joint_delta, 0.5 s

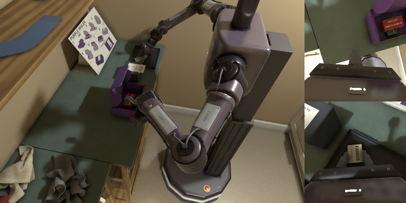R joints 64 67 -106 71 -16 18 67, 553 -421 823, 48 34 -81, 58 -81 0, 43. L joints 53 68 -75 124 -55 -33 110, 436 205 925, 39 -15 -91, -35 -94 0, 0. Torso joints 803. Base. Camera 247 834 1823, 10 -65 -75, -98 -20 4

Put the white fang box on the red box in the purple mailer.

R659609500722312374567493 L503501502501495503503501 T497 B500500500
